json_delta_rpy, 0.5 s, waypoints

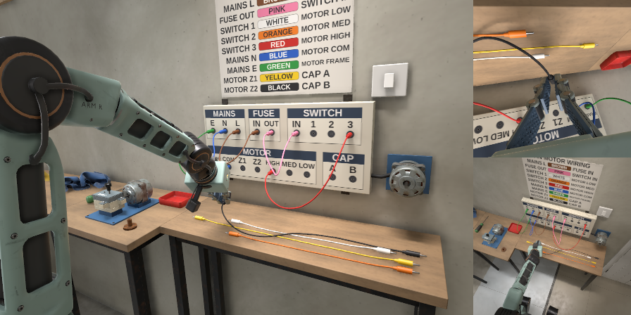R 586 107 99, 72 23 -66, -30 95 0, 11. Base. Camera -86 -352 412, 83 50 -23, 50 -86 -6

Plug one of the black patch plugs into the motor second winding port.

{"arm": {"position": {"x": 27.5, "y": -22.7, "z": 45.2}, "rotation": {"roll": 0.4, "pitch": -0.9, "yaw": -15.9}, "grip": 0.00}}
